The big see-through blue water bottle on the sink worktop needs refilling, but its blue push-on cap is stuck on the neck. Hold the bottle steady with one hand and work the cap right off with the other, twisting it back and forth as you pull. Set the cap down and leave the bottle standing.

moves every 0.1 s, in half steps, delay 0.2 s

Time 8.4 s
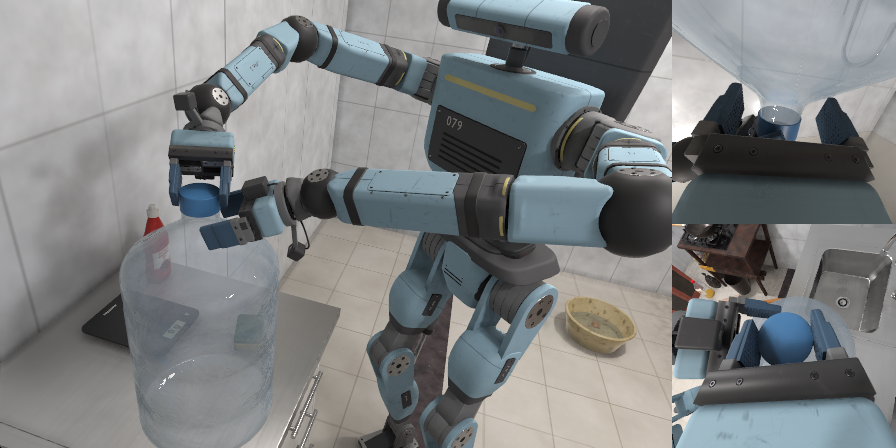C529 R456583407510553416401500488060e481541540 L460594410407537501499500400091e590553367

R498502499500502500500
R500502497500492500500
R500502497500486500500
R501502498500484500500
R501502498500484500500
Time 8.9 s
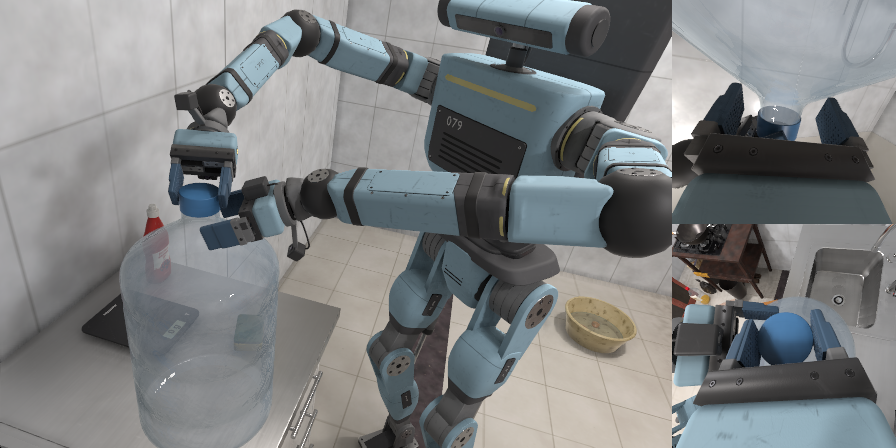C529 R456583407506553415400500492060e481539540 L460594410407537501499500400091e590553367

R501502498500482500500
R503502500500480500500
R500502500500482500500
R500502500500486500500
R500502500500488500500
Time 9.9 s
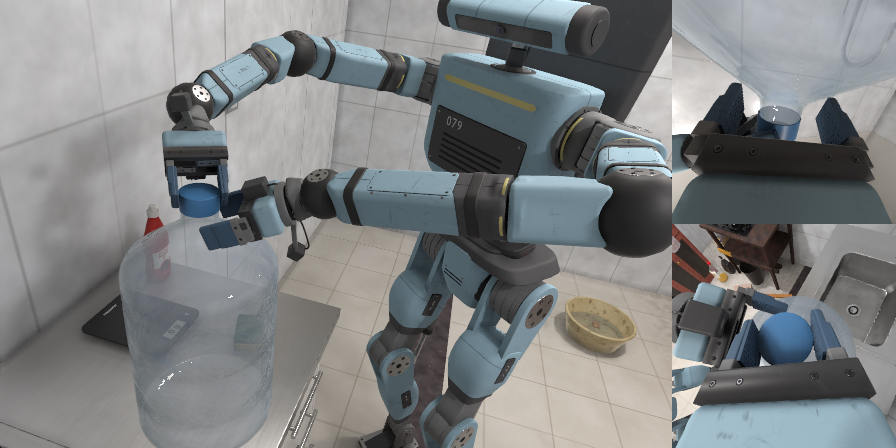C529 R457583407527553420405500468060e480549537 L460594410407537501499500400091e590553367

R496500499500514500500
R496500499498514499500
R497502498500516500500
R496502499501518498500 L496508499
R497502498501518498500
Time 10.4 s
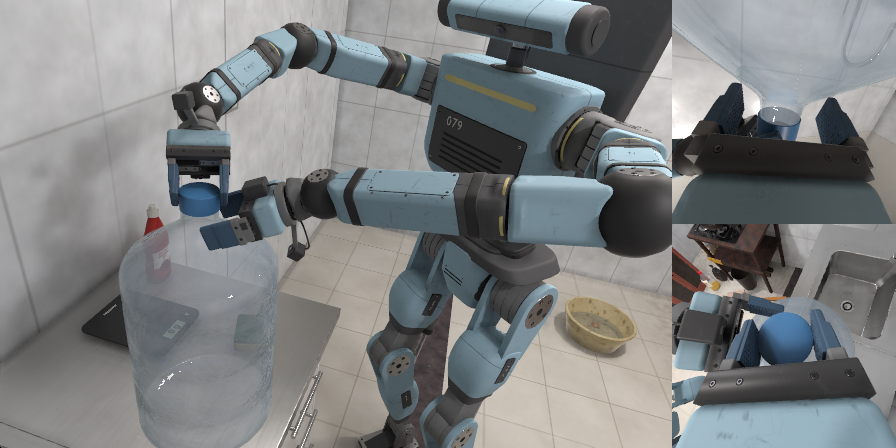C529 R456583407518552417402500479060e480545539 L460594410407537501499500400091e590553367

R496500499500518500500
R496500499502518501500 L496510499
R497498498500518500500
R497498498
R498498499500494500500
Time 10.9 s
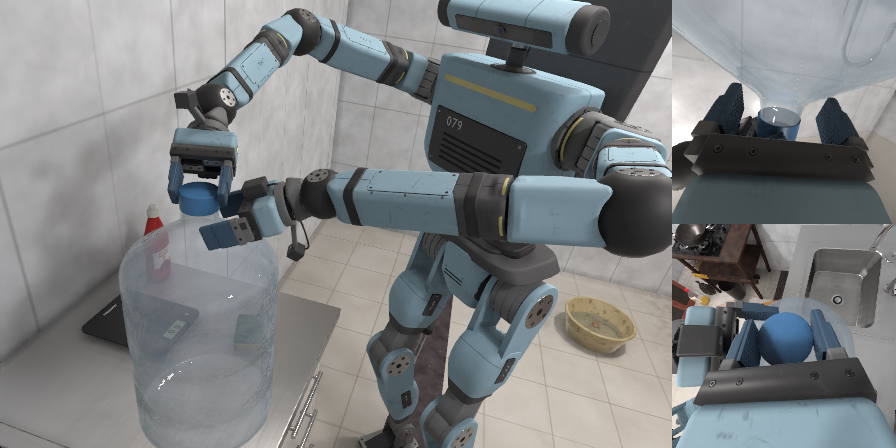C529 R456583407503553415400500496060e482537539 L460594410407537501499500400091e590553367

R498500499501482498500 L496512499
R498500499501478498500
R498498499500476500500
R498498499500474500500
R500500500500474500500
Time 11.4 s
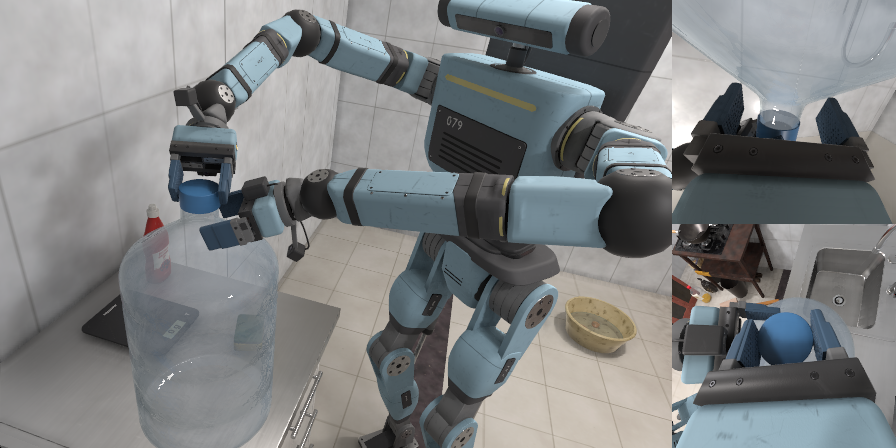C529 R456582407508553416400500490060e481540539 L460594410407537501499500400091e590554367

R500500500498474499500
R498500499498480499500
R498502499500490500500
hold
hold
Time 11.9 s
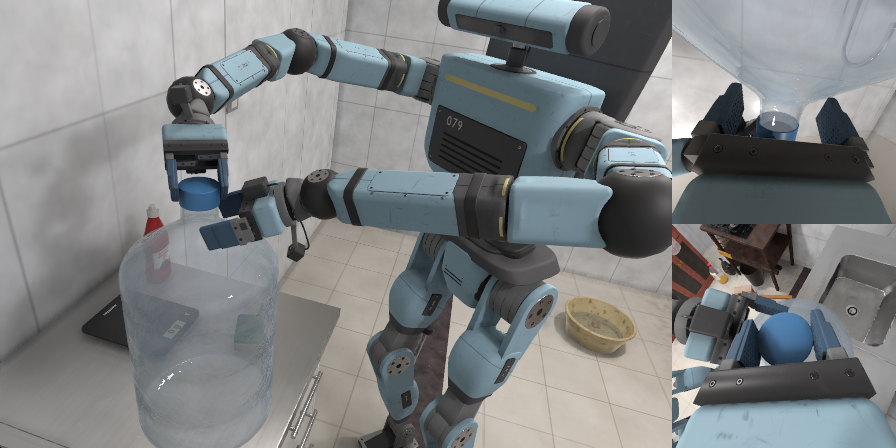C529 R457581407528553420405500468060e480549537 L460594410407537501499500400091e590554367

R495498496501510498500
R494494498501520498500 L496510499
R493490500500524500500
R494488498500526500500e506450512
R495482496500526500500 L498508499
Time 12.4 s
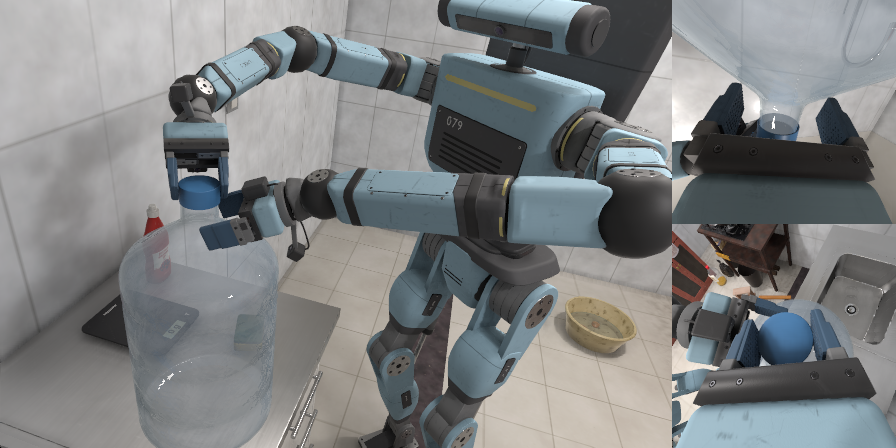C529 R457579407523553418404500473060e480546538 L460594410407537501499500400091e590554367

R494478498500522500500
R494474498500516500500
R496474499502512501500
R498486499
R498496499
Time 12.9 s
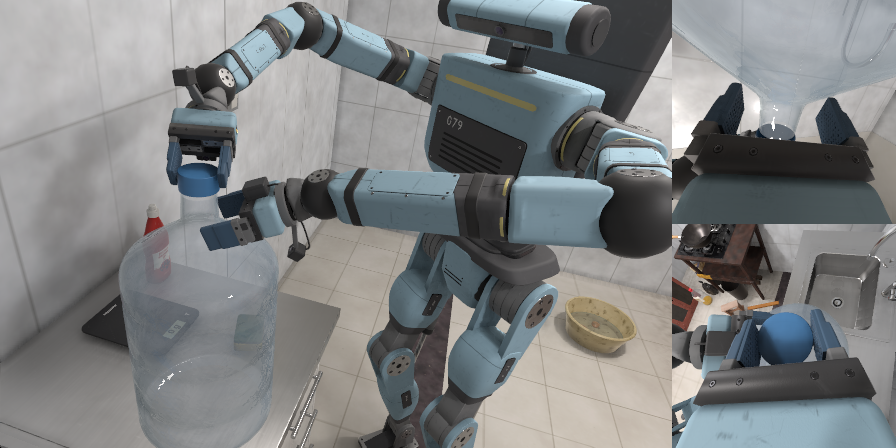C529 R456574407505552415400500494060e483533540 L461594410407537501499500400091e590553367

hold
hold
R509504529 L520492500500500500503
R524504562500502500500 L550480499
R537500586500504500500 L576472500
